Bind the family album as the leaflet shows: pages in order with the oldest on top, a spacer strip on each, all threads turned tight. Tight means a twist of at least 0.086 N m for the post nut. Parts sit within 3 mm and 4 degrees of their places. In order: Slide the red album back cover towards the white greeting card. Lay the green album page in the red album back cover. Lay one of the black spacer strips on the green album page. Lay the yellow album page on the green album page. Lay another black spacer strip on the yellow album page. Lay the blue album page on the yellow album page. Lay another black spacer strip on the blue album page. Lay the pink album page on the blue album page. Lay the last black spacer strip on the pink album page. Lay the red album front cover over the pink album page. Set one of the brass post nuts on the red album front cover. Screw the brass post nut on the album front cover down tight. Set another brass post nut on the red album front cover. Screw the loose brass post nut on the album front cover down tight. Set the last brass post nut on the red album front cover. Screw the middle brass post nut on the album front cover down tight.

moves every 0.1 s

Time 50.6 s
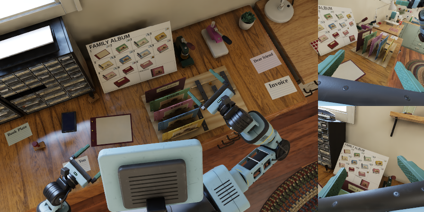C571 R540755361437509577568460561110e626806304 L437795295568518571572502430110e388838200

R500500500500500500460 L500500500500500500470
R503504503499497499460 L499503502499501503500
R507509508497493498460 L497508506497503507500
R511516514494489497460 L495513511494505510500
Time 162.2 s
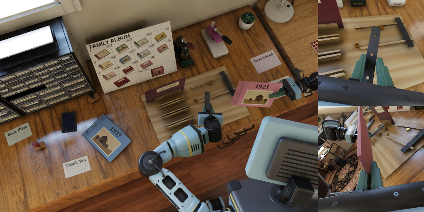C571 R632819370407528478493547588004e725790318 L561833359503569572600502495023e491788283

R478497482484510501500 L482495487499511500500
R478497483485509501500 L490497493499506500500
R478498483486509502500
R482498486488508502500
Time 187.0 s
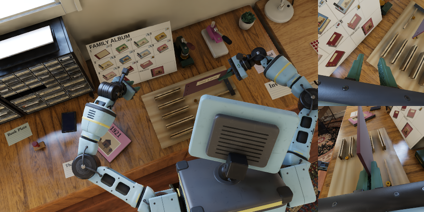C571 R575820393417547468464500593004e659779347 L475810380542579545572500431032e429779281

B492461499
B492460499
B492460499
B492461499
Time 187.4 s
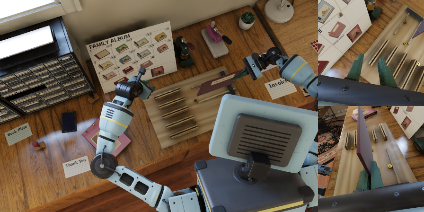C571 R593820393417547469465500594004e677779347 L493810380543579545572500431032e447779282

B492462499
B492463500
B492464500
B493465499
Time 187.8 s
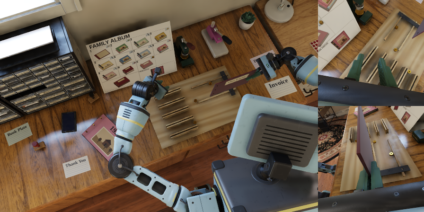C571 R609820393417547469465500594004e693779347 L509810380543579545572500431032e463779282

B493467499
B494469500
B494472500
B495474499
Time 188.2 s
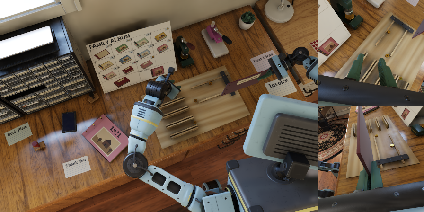C571 R623821393417547469465500594004e707779347 L523810381543579544572500431032e477779282

B495477499
B496480500
B496483500
B497486500
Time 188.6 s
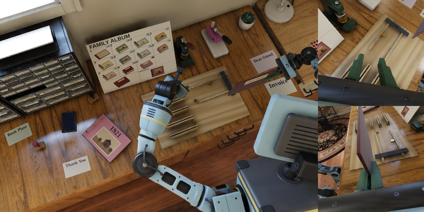C571 R631820393417547469465500594004e717779347 L532810381543579544572500431032e486779283

B498489500
B499492500
B499495500
hold
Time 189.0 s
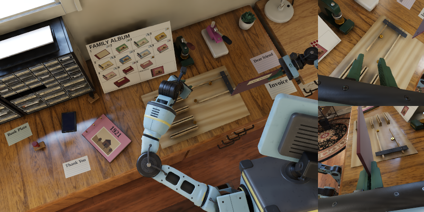C571 R634821393417547469465500594004e720779347 L535810381543579544572500431032e490779283

hold
hold
hold
hold
L510504502500495500504
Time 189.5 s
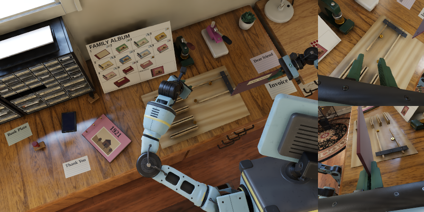C571 R634820393417547469465500594004e720779347 L534810381543579544572500431032e490779283

L521508505500489500500
L531512508499485500500
L535513509499482500500
L537515509499481500500
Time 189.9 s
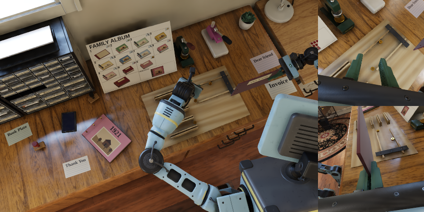C571 R634820393417547469465500594004e720779347 L546815384533579551585500447036e492778287

L536515509499481500500
L536515509499480500500e520492527
L537515509499480500500e524492530
L537515508499480500500e528495532
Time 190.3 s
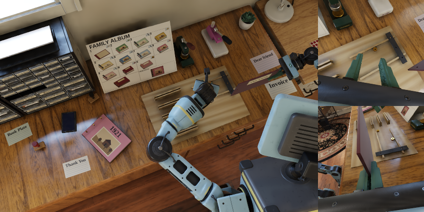C571 R634820393417547469465500594004e720779347 L562821388517580557596499473036e501775298

L536515508499480500500e532497533
L536514508499480500500
L537514508499481500500
L537515508499481501500
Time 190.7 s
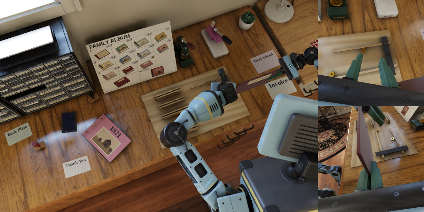C571 R634820393417547469465500594004e721779347 L578827391500581558600499502036e516775312

L536515508499480501500
L542516507499481500500
L546518506499481502500
L541523504498486504500e559506524
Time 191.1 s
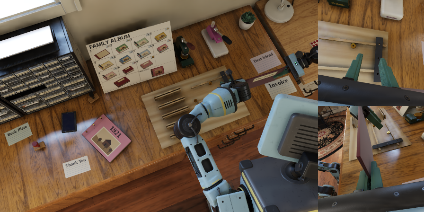C571 R644822397418550473469501595004e724779345 L588833394489581557596493528036e529779320

R495499498500500501500 L495498499500503501500e496497498
L484488497e488492494
L484491499499498507500e503493501
hold
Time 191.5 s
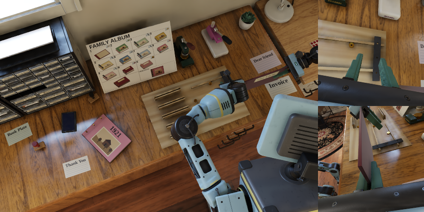C571 R642822396418550473469500595004e723779345 L586833394493581558597490524036e526779319

L500500501
R506500500
R519499500
R535500501
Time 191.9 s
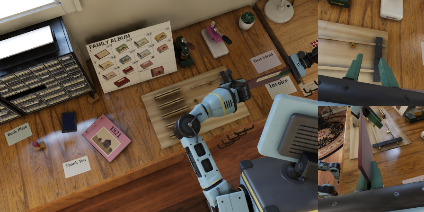C571 R644822397417549473469500595004e725779344 L586833394490581558596494526036e528779319

R547500502
R547500502 L505503501499498502500
R539499502e511499494 L514512502498495504500
R526500501e506497496 L522518502498493505500
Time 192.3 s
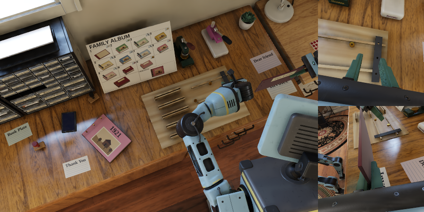C571 R665822398417549473469500595004e733780340 L589835394486582556596497529036e533779322

R512499501e503500498 L523519502498492506500
R503500500 L518514502498493505500
L509507501
hold
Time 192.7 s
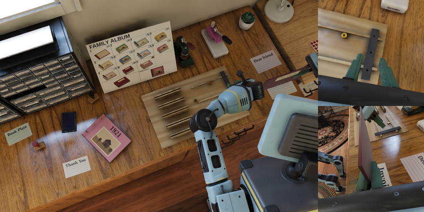C571 R668822398417549473469500595004e734780340 L597841395475582552593504538036e545782326

hold
hold
L499508504501501499497
L497516507501501498500
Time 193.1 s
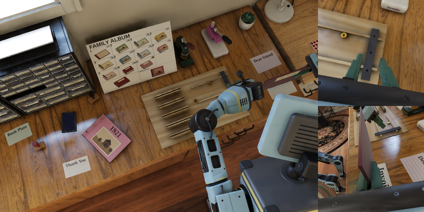C571 R668822398417549473469500595004e733780340 L596842396476582553593503537033e545783326

L495519507501501497500
L497517506
L498515503501501499500
L500512501
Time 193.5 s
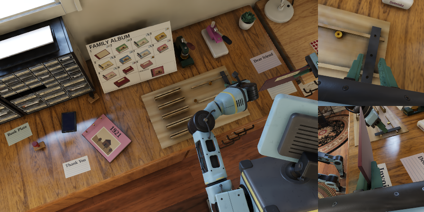C571 R668822398417549473469500595004e733780340 L595849398479582554593500536033e544788326

L500507500
L501503500
hold
L500500500500500500494
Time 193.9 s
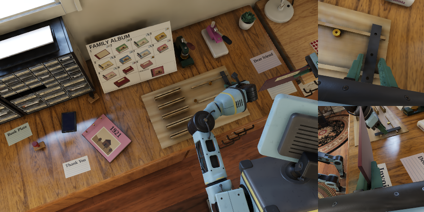C571 R668822398417549473469500595004e733780340 L595851398480582554593500536033e544789326

hold
L500500500500500500494
L500500500500500500494
L500500500500500500494
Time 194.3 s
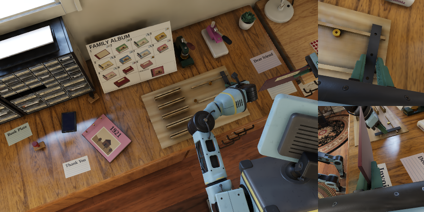C571 R668822398417549473469500595004e733780340 L595851398480582554593500536023e544789326

hold
hold
L500500500500500500494
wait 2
R495500494496502501500 L501486498
R489500487491505501500 L500471496500501500500
R485500481488508502500 L493461497500505500500
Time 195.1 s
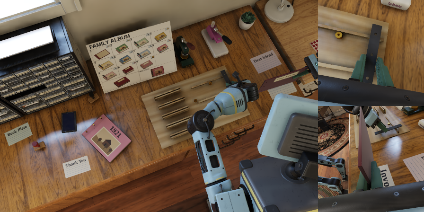C571 R665822395416547473472506596004e735780339 L595845397480581554594499535023e543786325

R482500479486510503500 L484460498499509500500e475476491
R481501478485510503500 L476462501499514499500e466476486
R481501478485509503500 L471466503500517500500
R481501478485510503500 L468468504500518500500
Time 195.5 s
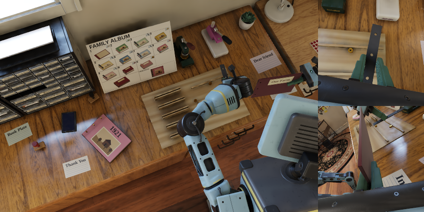C571 R659823387411540476484523596004e741781334 L588831397489582556598500520023e529777320

R481501478484510503500 L468468504500518500500
R481501478485510503500 L469468504500518500500
R481501478485510503500e508500493 L470469504500518500500
R482502478485510503500 L475474503500515500500
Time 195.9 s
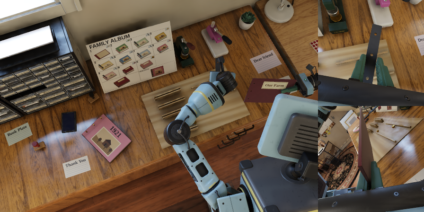C571 R649824377406530483498547588004e746782329 L573816399506582557600500490023e516773312

R481501478485510503500 L481481502500511500500
R482501479485509503500 L490490501500506500500
R482502480485509502500
R486502483488508502500
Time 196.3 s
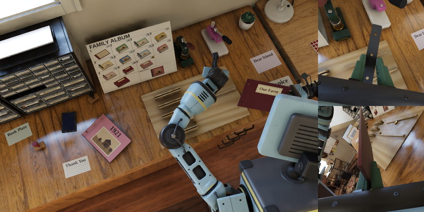C571 R641824368403523491508565575004e749783327 L567810400512582556598500479023e512772309

R490501487491506502500
R495500493
hold
hold
hold
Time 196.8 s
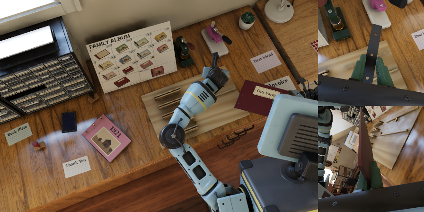C571 R638825364402521494511571569004e750785326 L567811400512582556598500480023e512772309

B500501500
B499503500
R499499500 B499506500
B499508500
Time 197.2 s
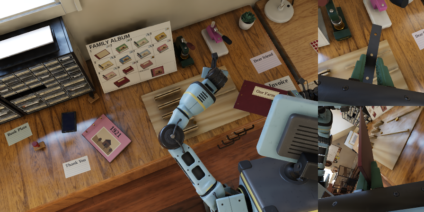C571 R637824364402521494511571569004e749785325 L566811399512582556598500480023e511772308

B498511500
B497513500
B497515500
B497517501
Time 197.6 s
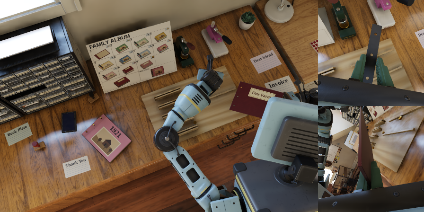C571 R631824361402521494511571569004e744785323 L561810397512582556598500480023e506772306

B497520501
B496522500
B496523500
B495525500
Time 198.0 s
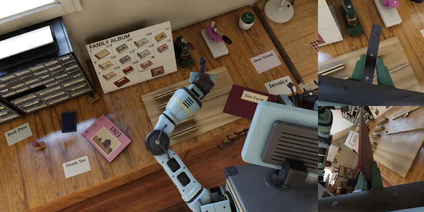C571 R622824358402521494511571569004e735785320 L551811393512582556598500480023e497772302

B495527500
B495529500
B495531501
R500500500 B494532501
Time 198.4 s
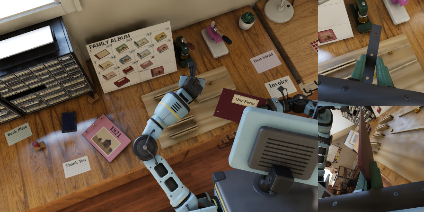C571 R610825353402521494511571569004e723785315 L539811388512582556598500480023e486772298

B494534500
B494535500
B493536500
B493537501
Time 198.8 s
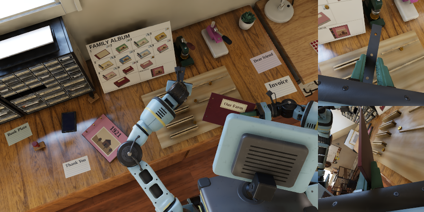C571 R595825347402521494511571569004e709785310 L525811382512582556598500480023e472772292

B493538501
B493539501
B493540500
B493540500
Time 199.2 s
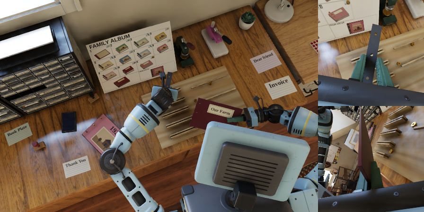C571 R579825340402521493511571569004e693785303 L508811376512582556598500480023e456772285

B493540500
B493541501
B493541501
B492541500
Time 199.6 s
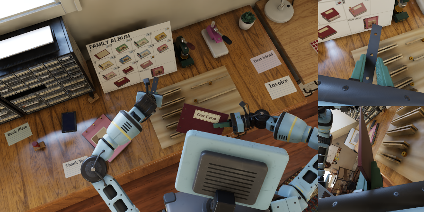C571 R562825334403521493511571569004e676785297 L491811369511582556598500480023e439772278

B492541500
B493540500
B493540501
B493539501
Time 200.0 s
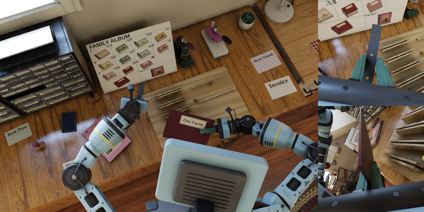C571 R548825328402521493511571569004e660785290 L477811363511582557598500480023e423772271

B493538501
B493538500
B493537500
B494536500
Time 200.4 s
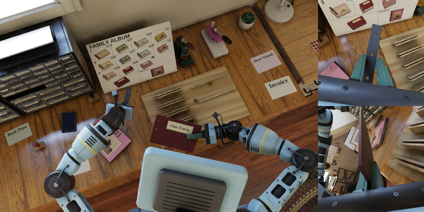C571 R531825321403521493511571569004e645785284 L460811356511582557598500481023e407772265

B494534501
B494533501
B494532500
B495530500
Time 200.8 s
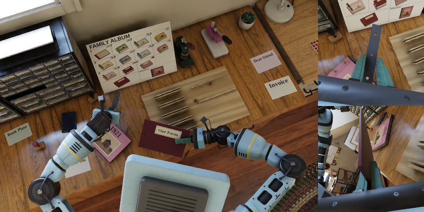C571 R517825315403521493510571569004e631785278 L446811350511582557598500481023e394772259

B495528500
B495526500
B495524500
B496523501
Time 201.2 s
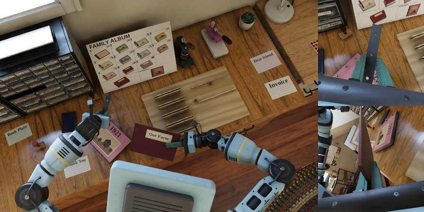C571 R507824311403521493510571569004e620785274 L436811345511582557598500481023e383772254

B497521501
B497518500
B497516500
B497514500
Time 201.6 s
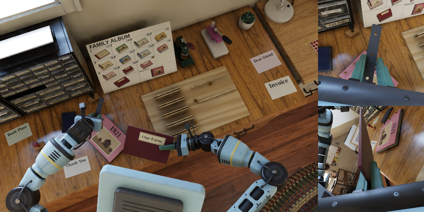C571 R499825308403521493510571569004e613785271 L429811343511582557598500481023e375772251

B498512500
B498509500
B499507500
B499505500
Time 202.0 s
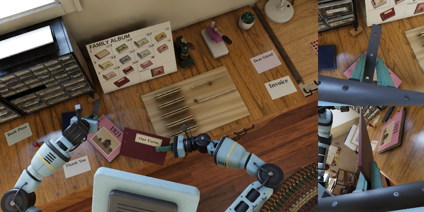C571 R496825306403521493510571569004e609785269 L425811341511582557598500481023e371772249

hold
hold
hold
hold
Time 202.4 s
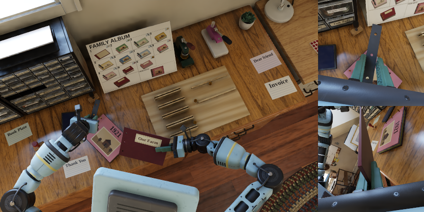C571 R496825306403521493510571569004e608785269 L425811341511582557598500481023e371772249

hold
R494500499496503501500 L492507501500504500500
R488501497492506502500e497501503 L485514502500509500500e491509493
R481502496488508502500e494504506 L477521503500513500500e487513490
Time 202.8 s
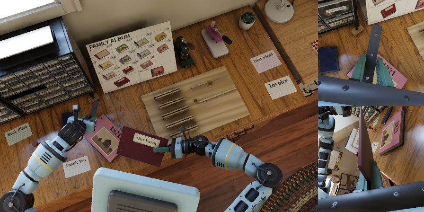C571 R493825306402520496512575565004e607785270 L422814341514582555597500475023e369775248

R478502496486509502500 L473524503500515500500
R478503495485510503500 L471529503500516500500
R479501495485510503500 L471526504501517500500
R479502495485510503500 L471526504500517500500
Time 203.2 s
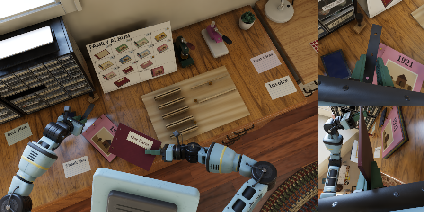C571 R483826304402516507518589541004e605790272 L408826343529582550587500450023e364783244

R478502495485510503500 L471526503500517500500
R478503495485510503500 L474529501500517500500
R478503495485510503500 L478531499500515500500
R478503495485510503500 L491527495500510501500
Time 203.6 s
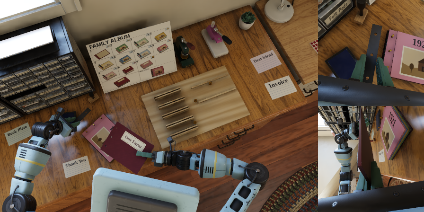C571 R473827302403515519519597517004e601805273 L398838344540582542573499432023e364792244

R479503495485510503500 L503520492
R479502495485510503500 L505511493
R480501496486510503500
R483501497488509503500
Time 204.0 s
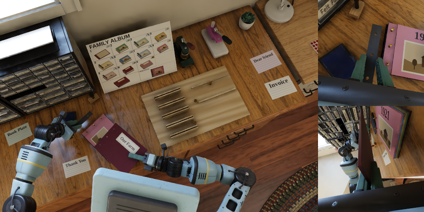C571 R464828300406517529516599493004e593825270 L399842342540582541572500430023e363794243

R488501498491507502500
R493500498
hold
R500500500
hold
